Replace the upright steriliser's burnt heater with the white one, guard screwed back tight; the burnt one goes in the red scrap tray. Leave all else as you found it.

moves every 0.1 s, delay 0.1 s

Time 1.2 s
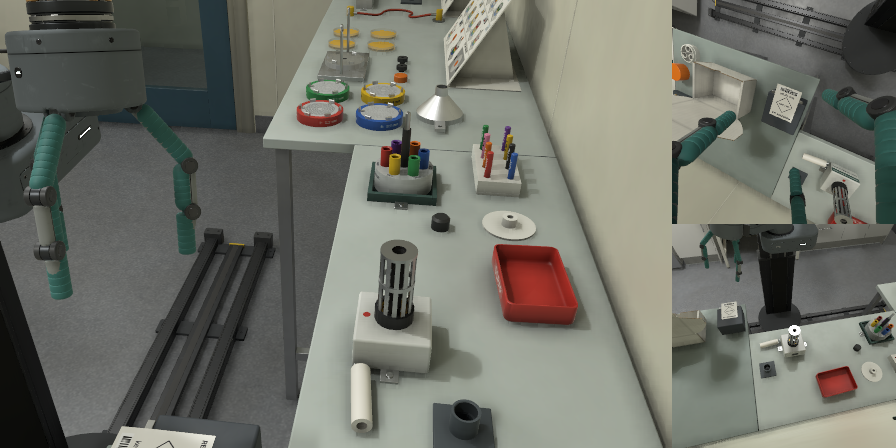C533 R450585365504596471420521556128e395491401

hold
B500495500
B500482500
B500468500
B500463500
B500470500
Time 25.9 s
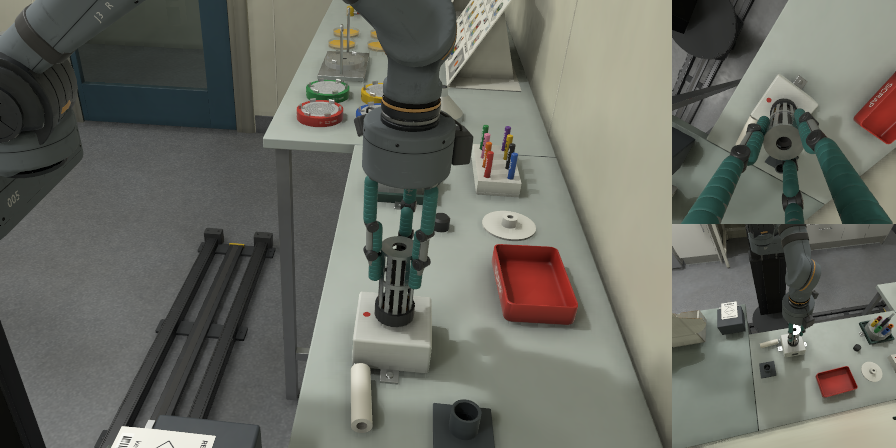C533 R521620413500600500520500598043e470515411

R500499499500441500500
R500499499500441500500
R500499499500441500500
R500499499500441500500
R500499499500441500500e498503496
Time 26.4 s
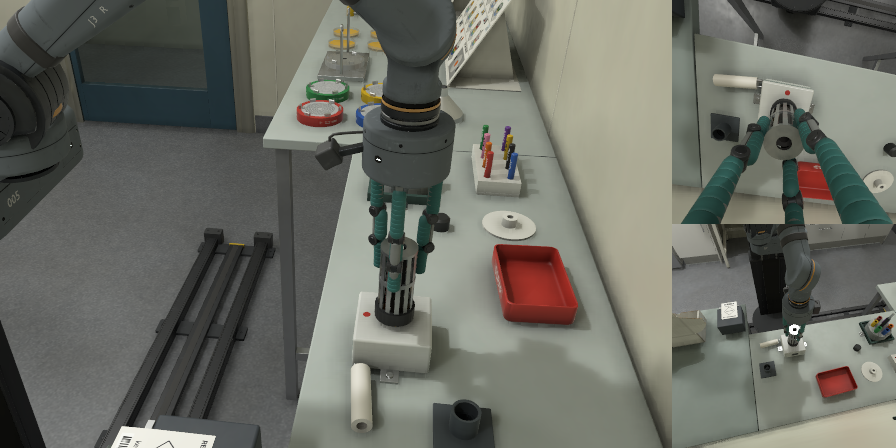C533 R521620413500600500420500560043e470516410

R500499499500441500500
R500499499500442500500
R500498499500441500500
R500498499500441500500
R500498499500445500500
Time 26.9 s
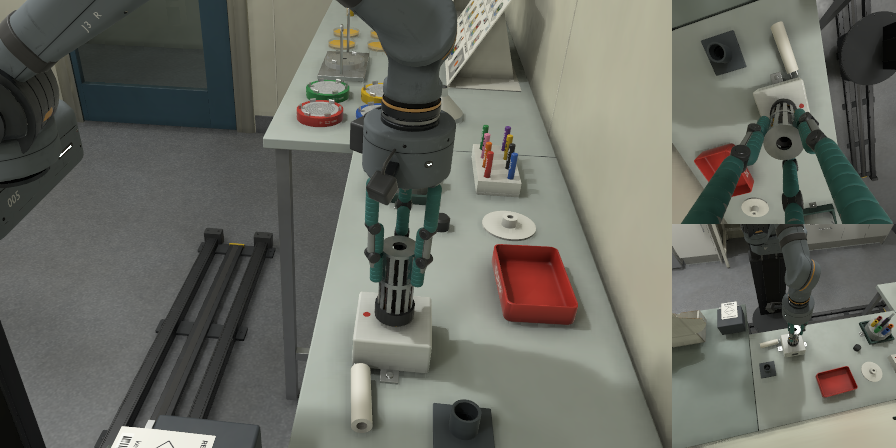C533 R521620413500600500406500465043e469517409

R500497499500466500500
R500496500
R500497500499499500500
R500499500499500500500
hold
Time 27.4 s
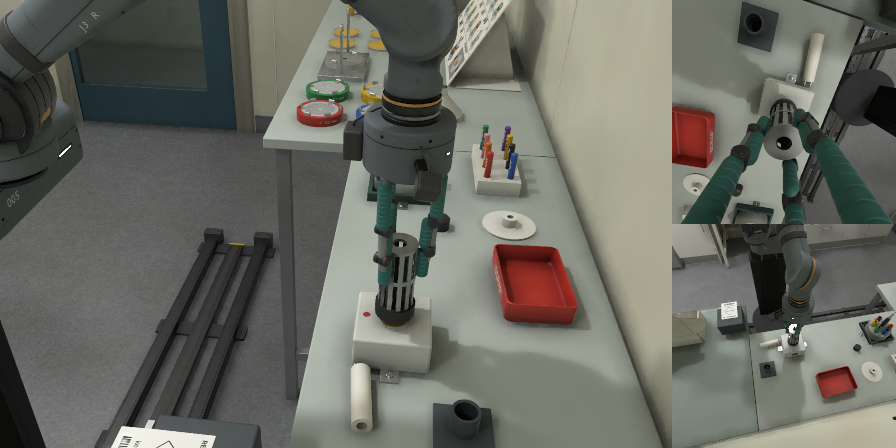C533 R521619413500600500437500422043e469517408

hold
R500497500
R500493500
R500483500
R500474500
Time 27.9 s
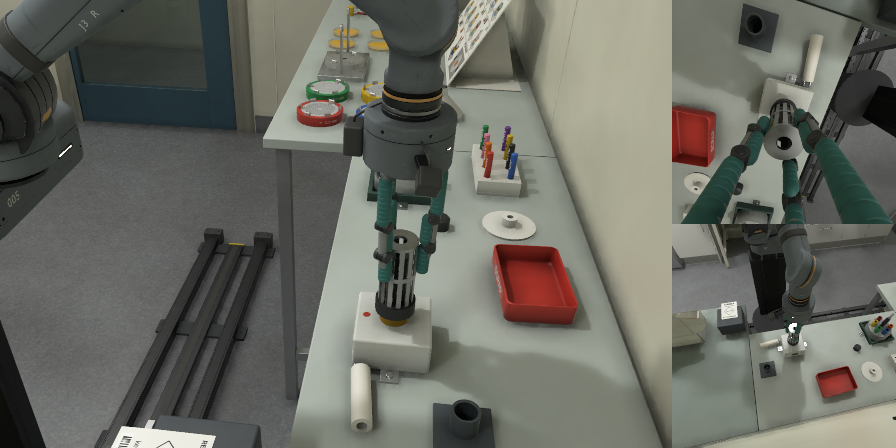C533 R520617413500600500437500422043e468516408

R499466500
R500461500
R500460501
R500461501
R500467501
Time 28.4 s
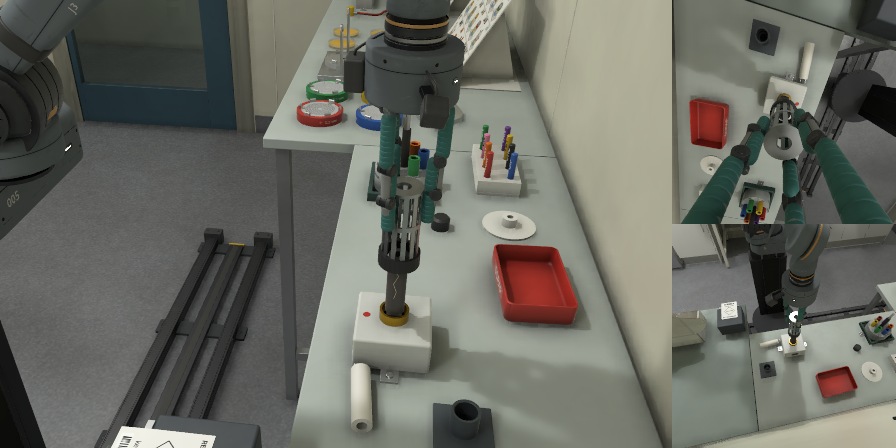C533 R520597413501600500437500422043e463510409

R500475500
R500487500
hold
hold
hold
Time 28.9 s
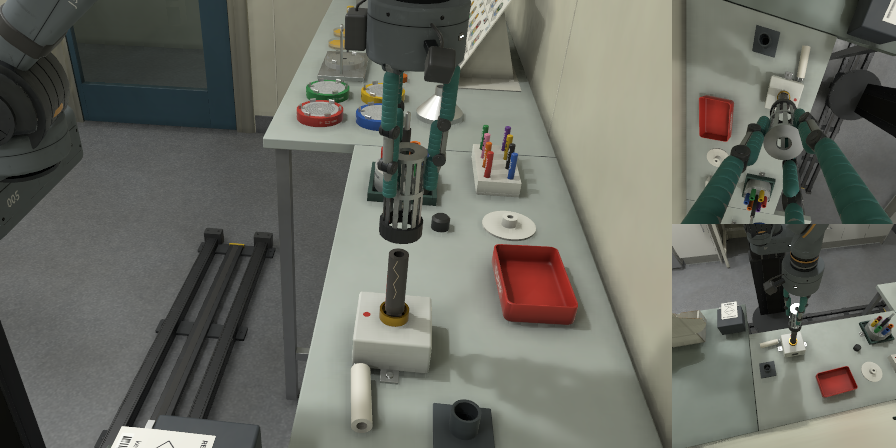C533 R520588413500600500437500422043e462508410

hold
R507502511500512500500
R515506523500524500500
R522510534500535500500
R526513540500542500500
R525517538499545499500
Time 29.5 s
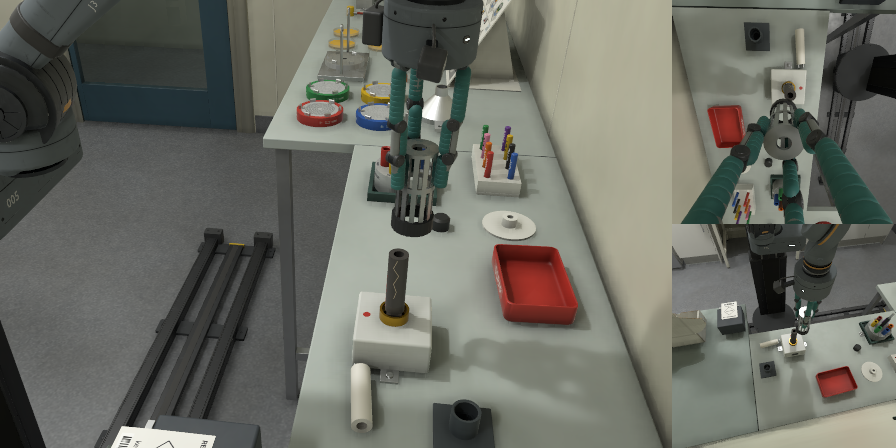C533 R526590422499600500415500447043e468512416

R523522534499545499500
R517531525500543499500
R512539516500539499500e511521508
R506541507500533498500e506517499
R502541501501528498500e504512496
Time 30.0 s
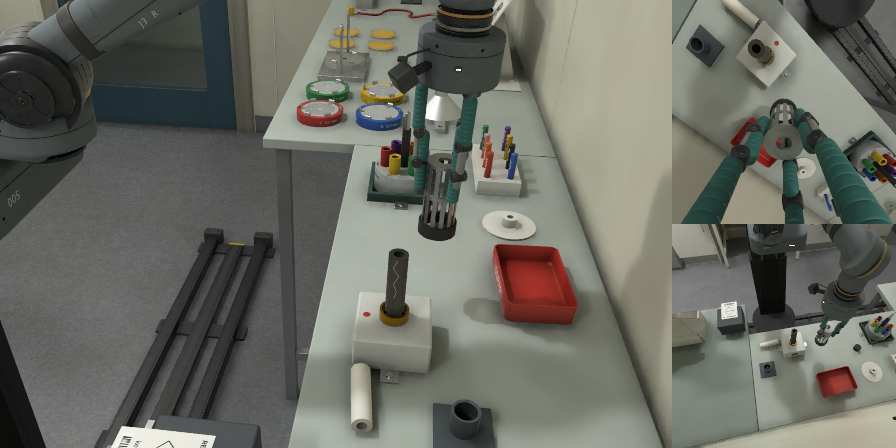C533 R536603437499600499402499519043e480525428

R500541499501525499500
R500540499501524499500
R500539499500523499500
R500535499500520500500
R500523499500512500500
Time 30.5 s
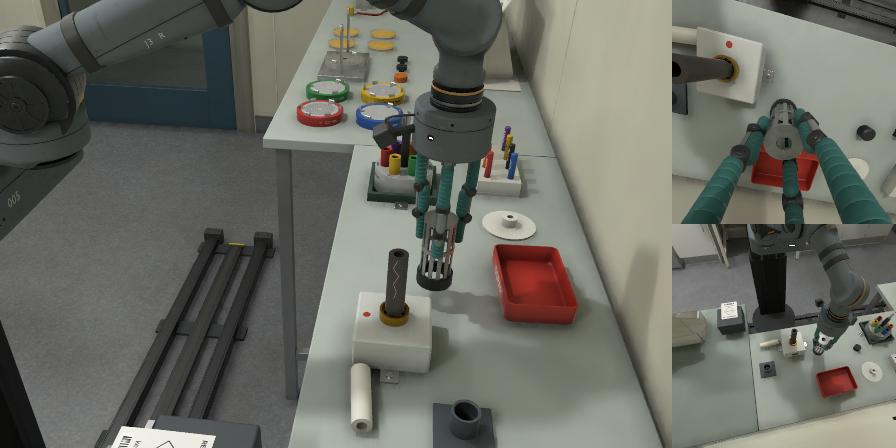C533 R537628438500600500427500568043e483534427

R500511500
hold
R499501500
hold
hold
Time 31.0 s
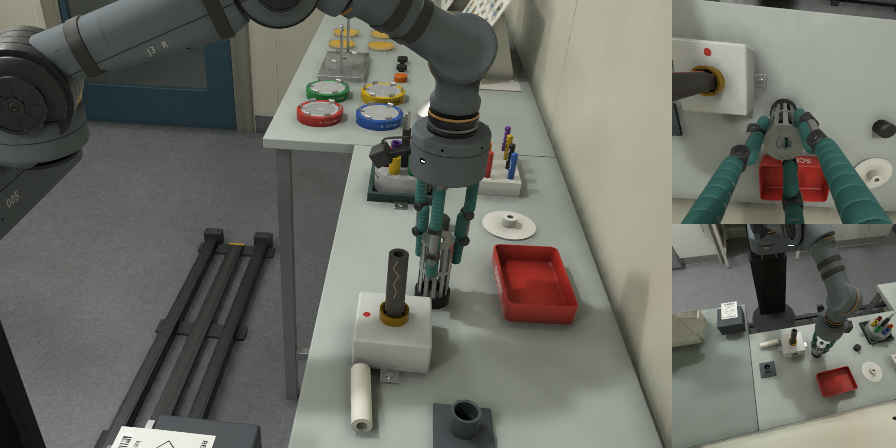C533 R537634438500600500435500576043e484537428

R500501500500500500519
hold
hold
hold
hold
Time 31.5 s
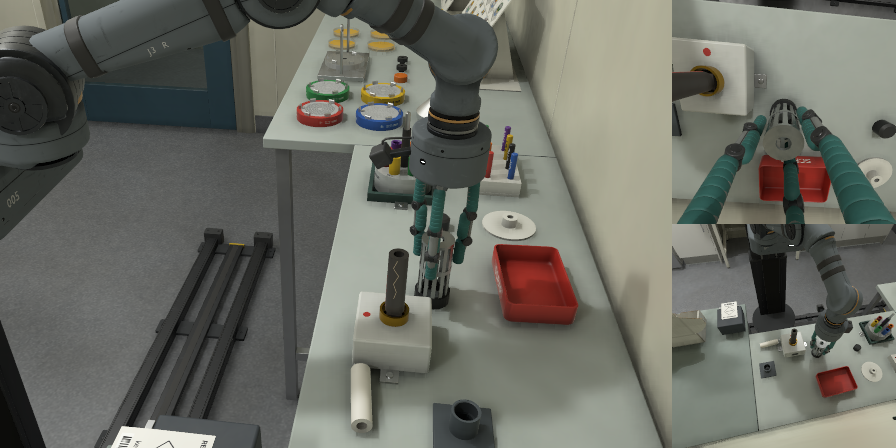C533 R537634438500600500435500576052e484537427

hold
hold
hold
R500488500500505500500
R500475499500511500500
R498463498500517500500
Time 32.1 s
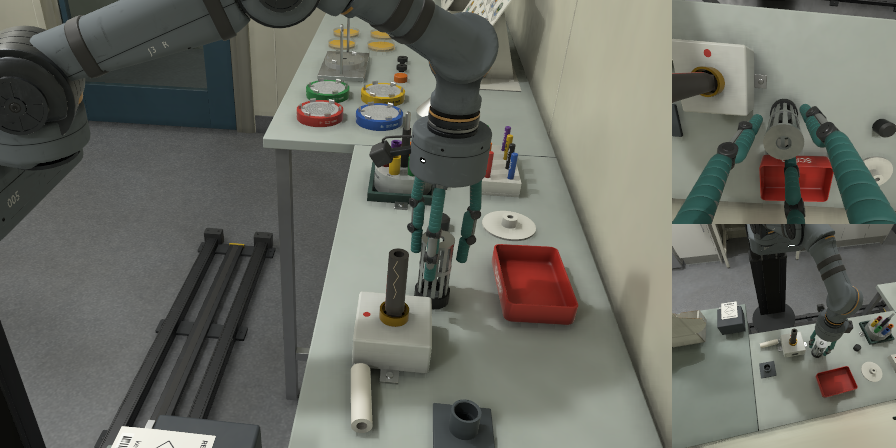C533 R537632438500600500437500578062e484536427

R496458495500522500494
R488462483500527500500
R480470469500532500488
R473479458500534501500
R470488455500532501495
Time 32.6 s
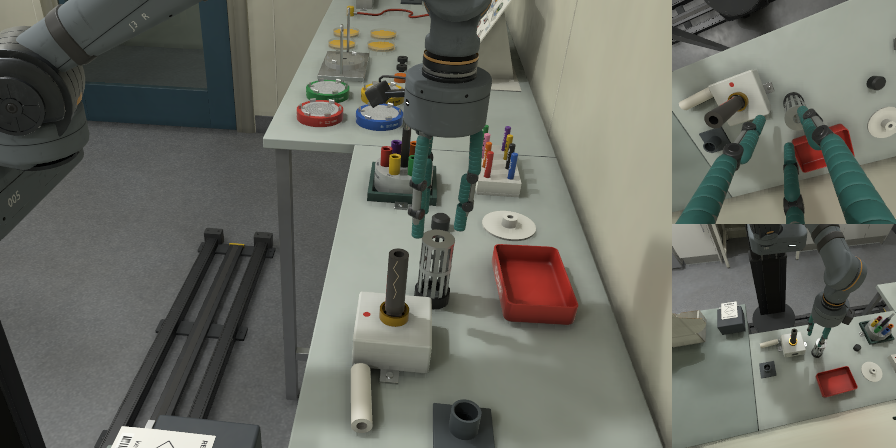C533 R533613431501600500477500597051e476521422

R474494461500527501500
R480495471500520501500
R489497484500511501500
hold
hold
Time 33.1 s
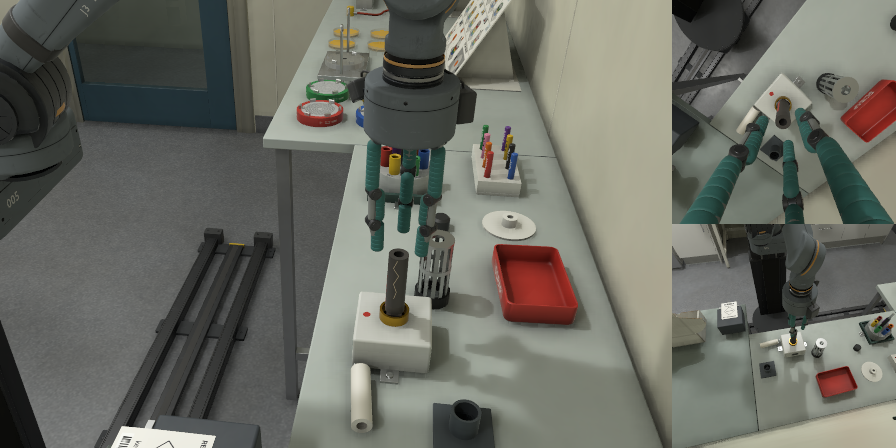C533 R520608413501600500521499598046e466511410

hold
hold
R500508500
R501518500
R501527500
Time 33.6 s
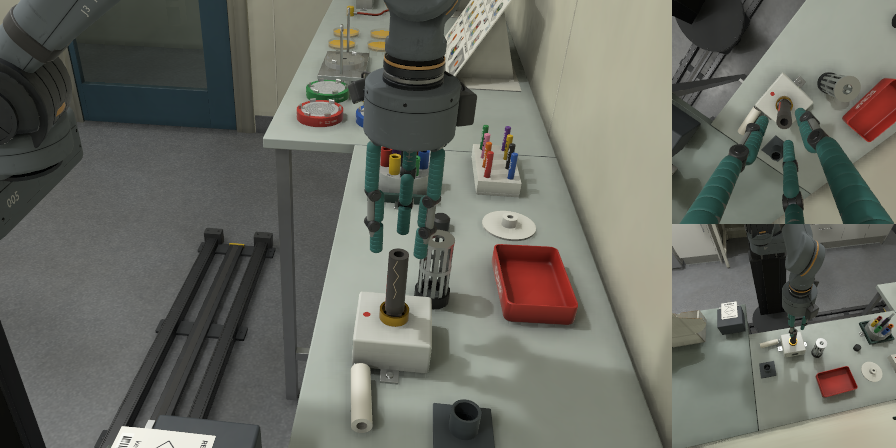C533 R521609413500600500521500598046e467512410

R500530500
R499527500
R500520500
R500511500
hold
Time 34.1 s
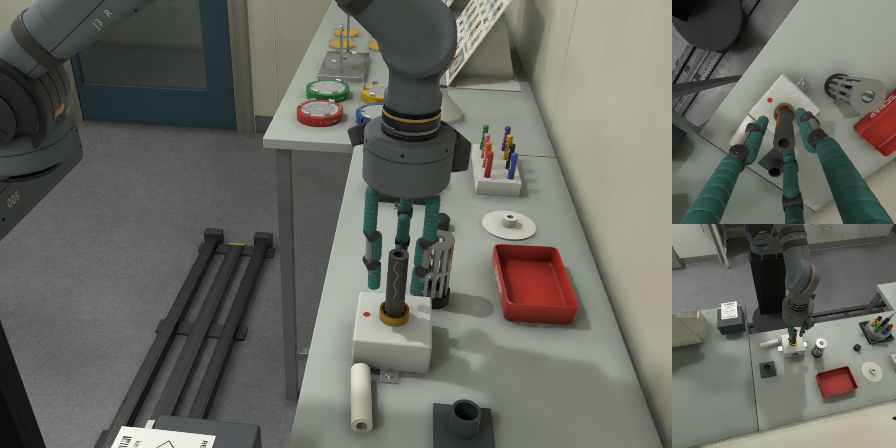C533 R520623413500600500521500598046e471518410

hold
R500499500500500500467
hold
hold
hold
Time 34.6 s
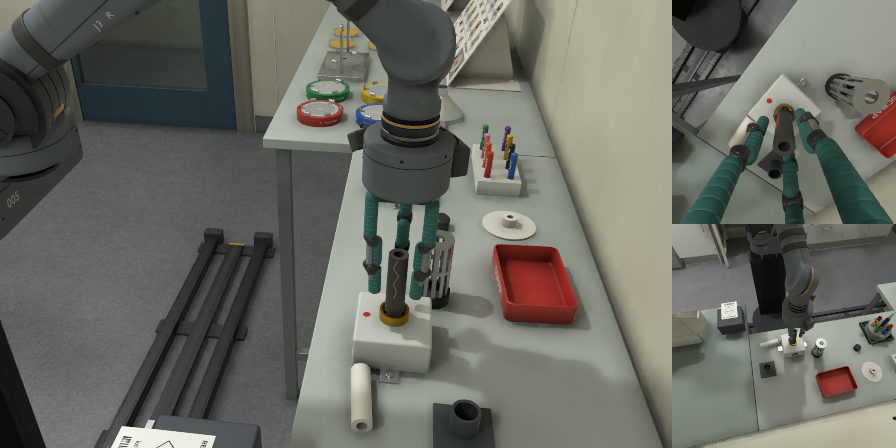C533 R521625413500600500521500598042e472518410

hold
hold
hold
hold
hold
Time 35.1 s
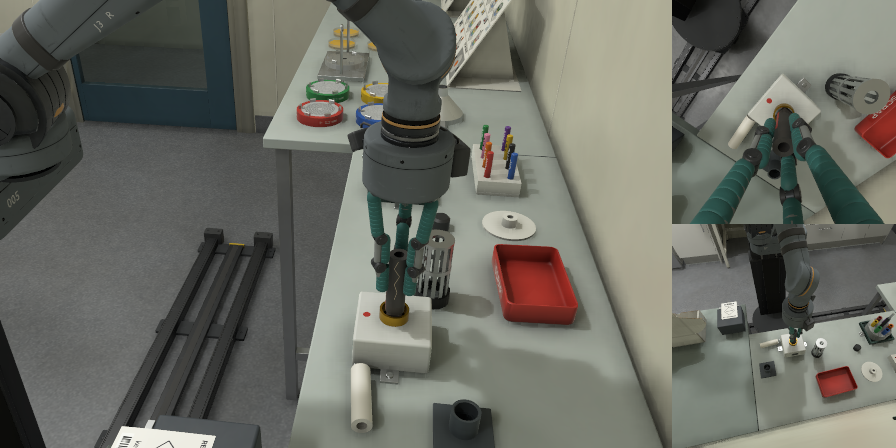C533 R521625413500600500521500598024e472518410

hold
R500496500
R500489500
R500477500
R500467500
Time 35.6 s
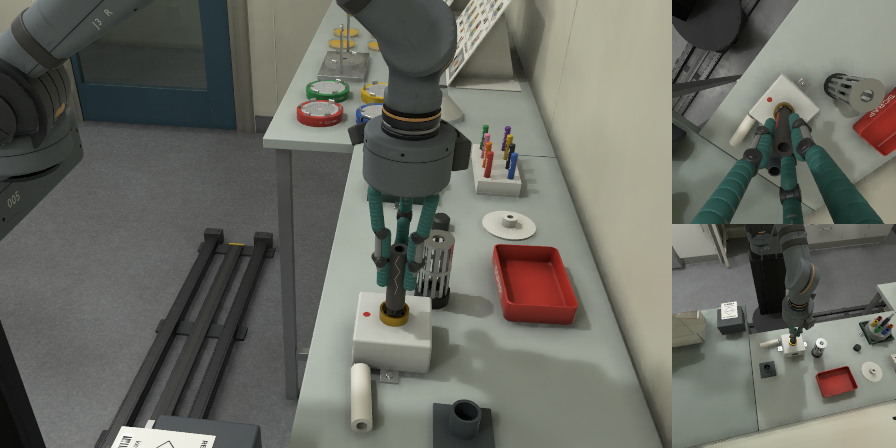C533 R521621413500600500521500598023e471517410

R500459501
R504456503501501499500
R518468511506504496500
R532486520511507493500
R542506525515509491500
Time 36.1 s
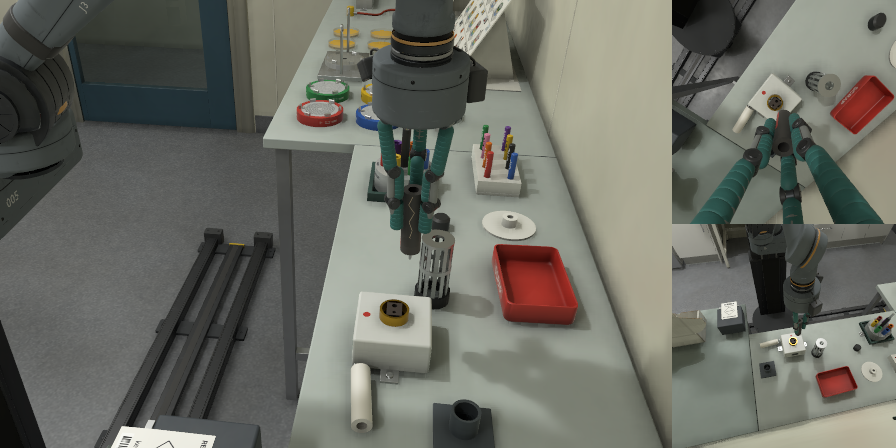C533 R526602417505600506525493597023e466510410

R546520526516510490500e517522491
R546525526517511490500e519527490
R546525527518510490500e519529492
R547525526518510490500e519534492
R547526527518510491500
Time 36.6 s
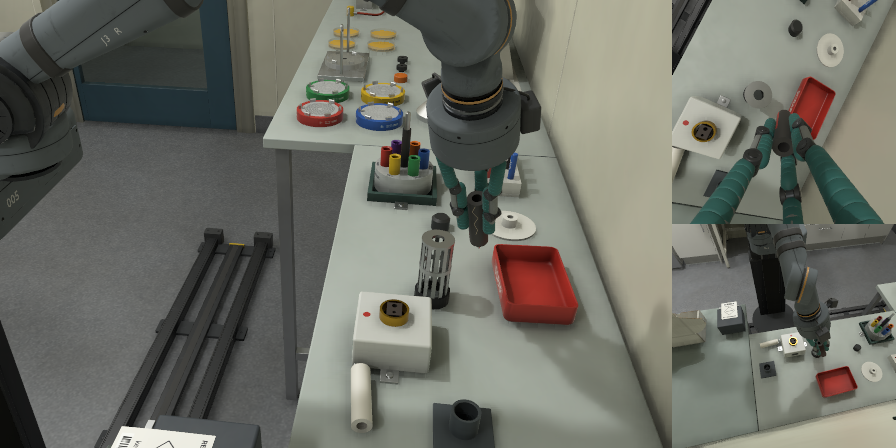C533 R550613431523592533538461584023e476524407

R547525527519510491500
R546524526519510492500
R539521521516508493500
R530516516513506494500
R517508509508504496500
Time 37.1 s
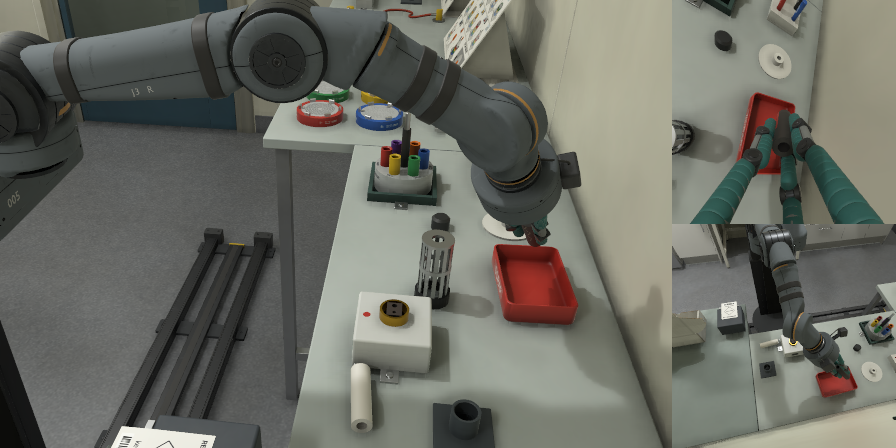C533 R573625444540574554543433561023e487549406

hold
R501500499
hold
hold
hold
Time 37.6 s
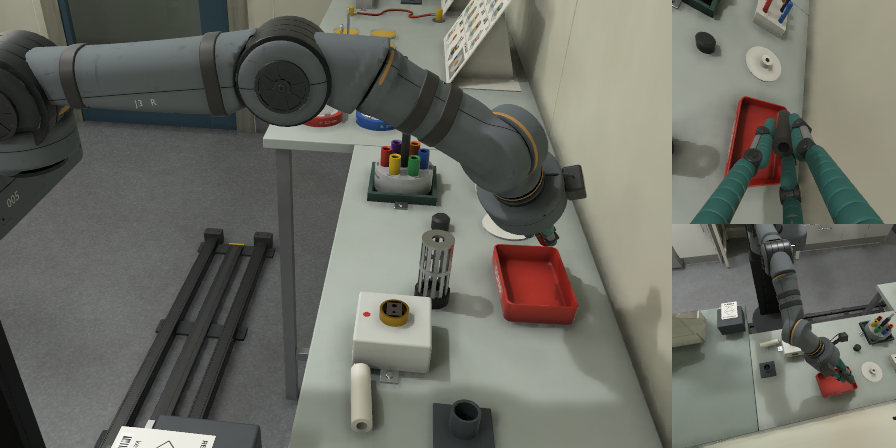C533 R575627445543571556542429556023e488555406

hold
R500511500
R501522499
R502528499
R502528499
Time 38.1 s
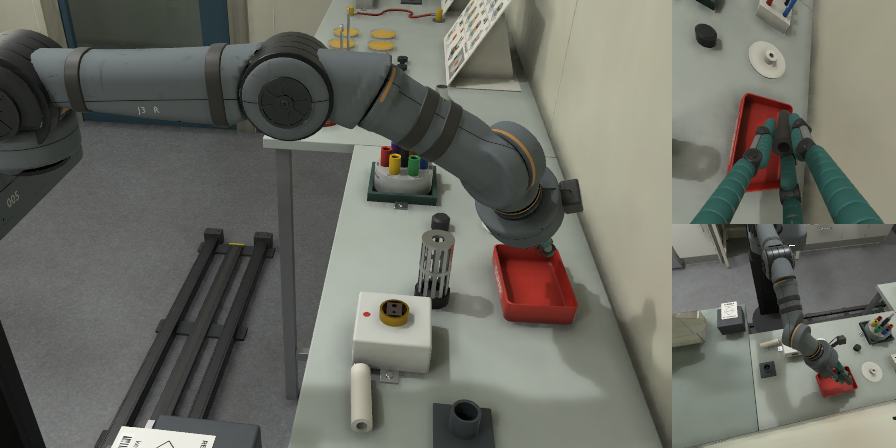C533 R576633445543571557543429556023e489559406

R500520500
R500510500
hold
hold
R500501500500500500519
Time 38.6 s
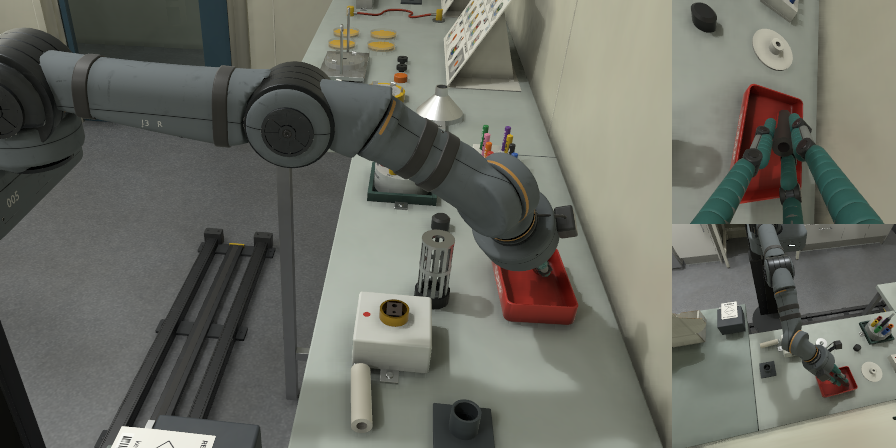C533 R576640445543570557542429556023e489567407

hold
hold
hold
hold
hold
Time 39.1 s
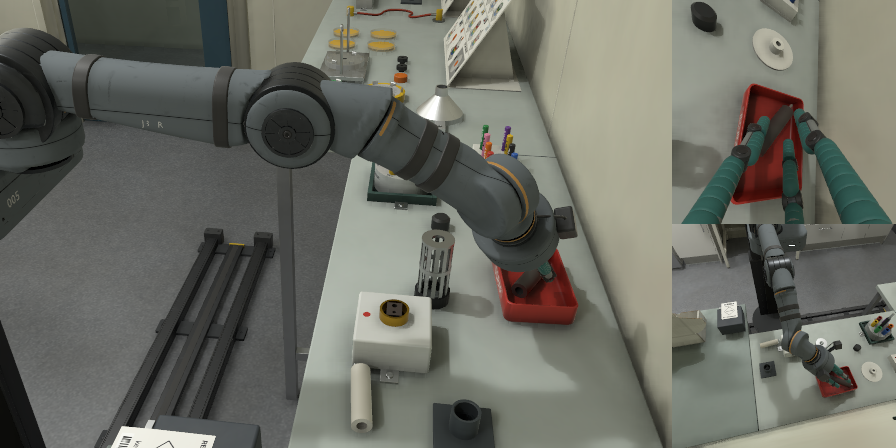C533 R576641445543570557542429556042e489567407

hold
hold
hold
hold
hold
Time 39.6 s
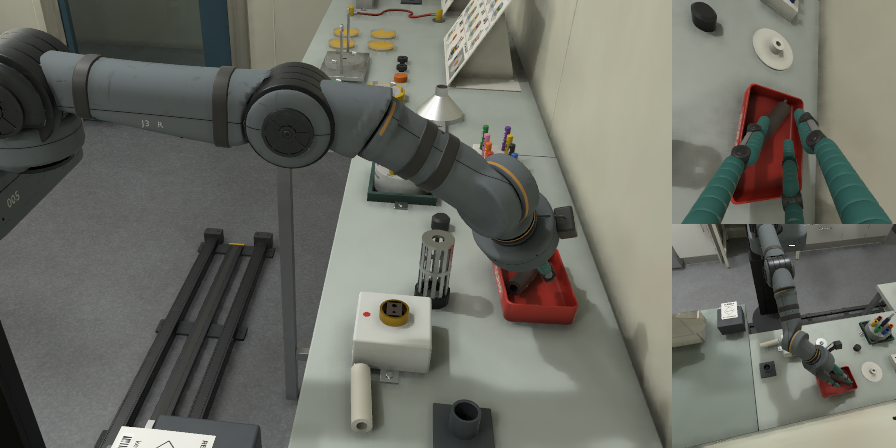C533 R576641445543570557542429556042e489567407

hold
R500487500499498501500
R498474498499496501500
R489469489499494501500
R477472478498491501500
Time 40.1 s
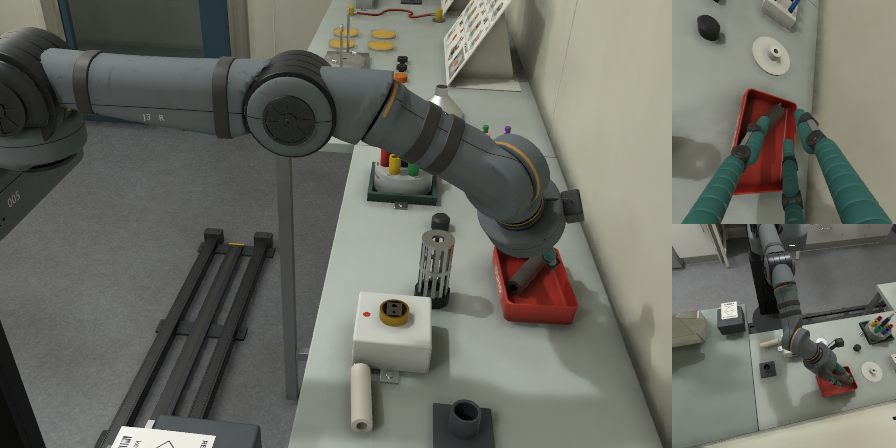C533 R575633445540571557541430559042e489564407

R466483467498490501500
R458496461499490501503
R455503459500489501500
R454504458500489501500
R455504459500489502500
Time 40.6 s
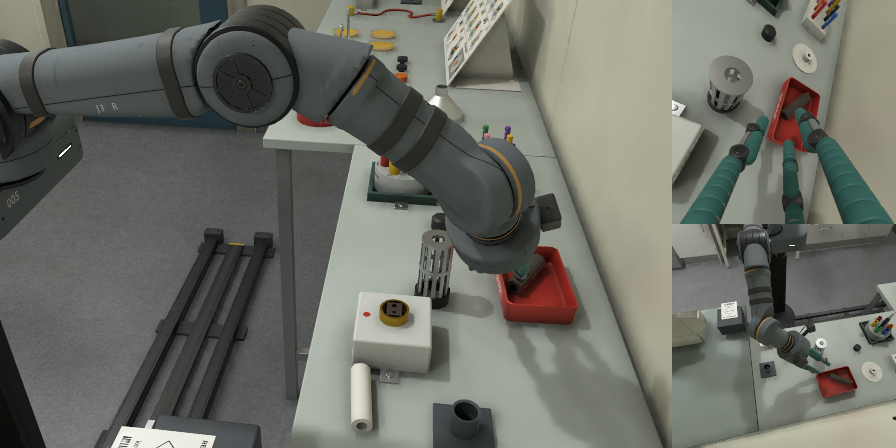C533 R555628425530573561530432567045e482549391

R454503458500489502500
R454503458501489501500
R455504458501489501503
R455504457501489501500
R455503458501490501500
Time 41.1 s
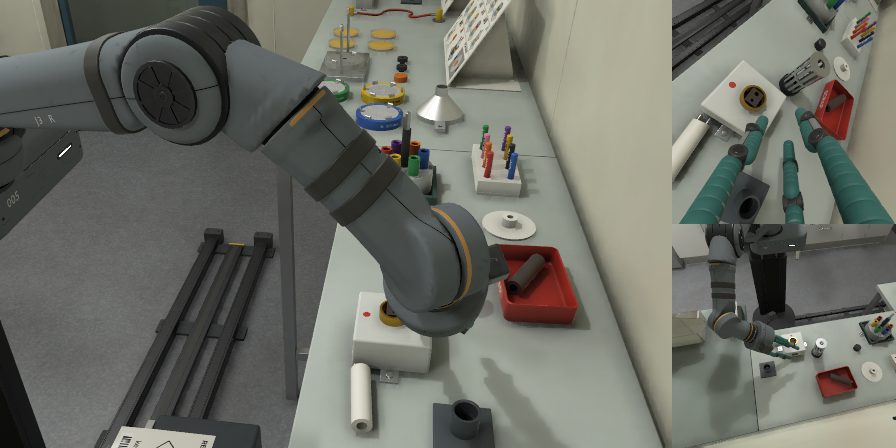C533 R533630405518573565518432571047e473544373

R455504458501490501500
R457504461502489501500
R468510471502489501500
R482515484502490501500
R493511495502493501500
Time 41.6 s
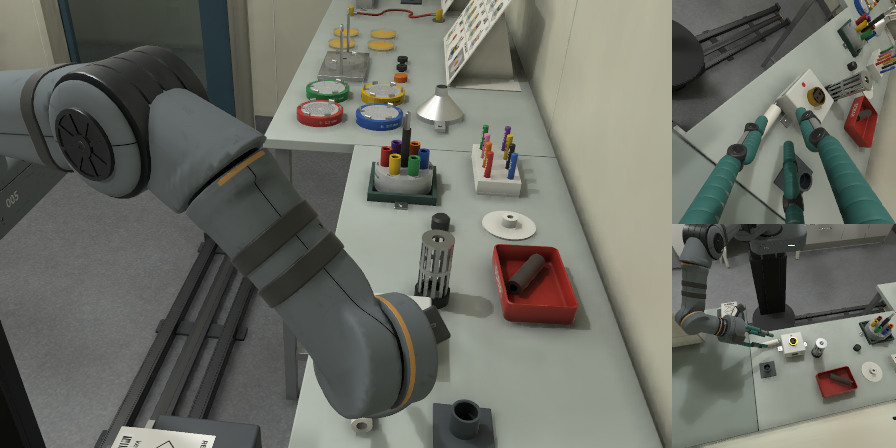C533 R510633383504572570504430571048e464547358

hold
R499501500
hold
R500501500
R500507499
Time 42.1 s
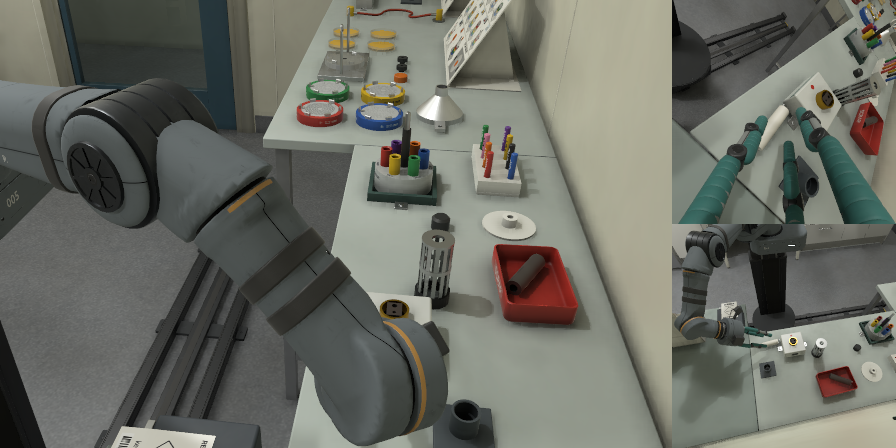C533 R509635383501571571501429571048e465553357

R499514498
R499519498
R500520499
R500518499
R500514500
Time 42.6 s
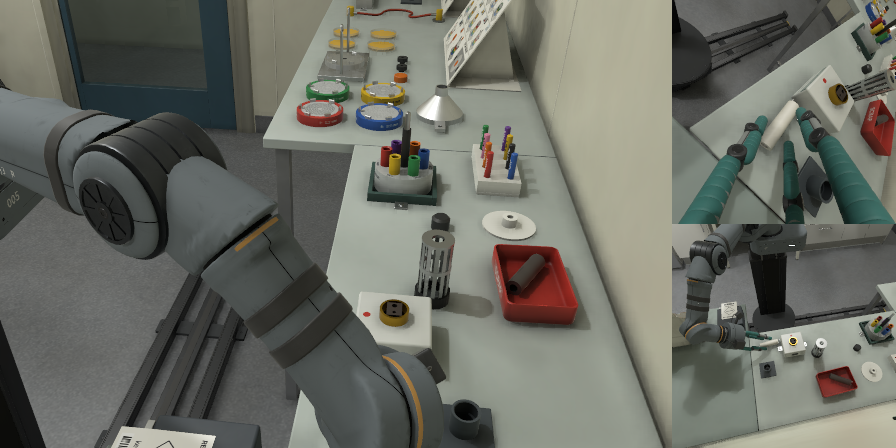C533 R509643382501570571501429570048e466560356

R500508500
R501503499499500499470
R501501499
R500501500
hold
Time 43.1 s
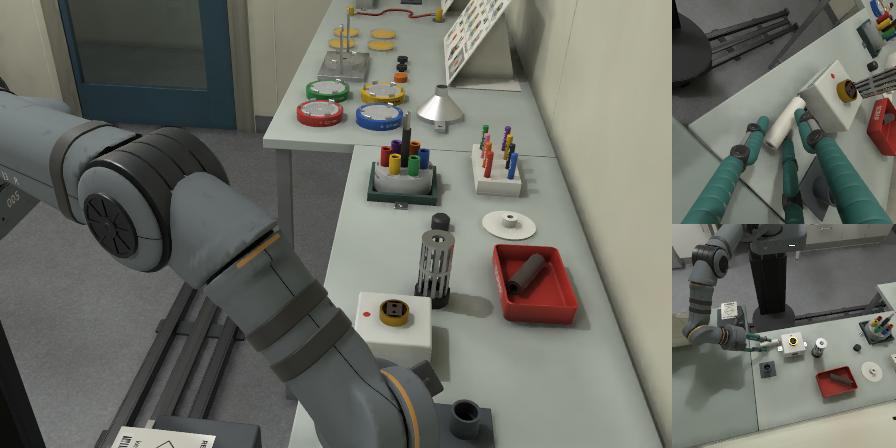C533 R509647382501571570500430571040e466563356

hold
hold
hold
hold
hold
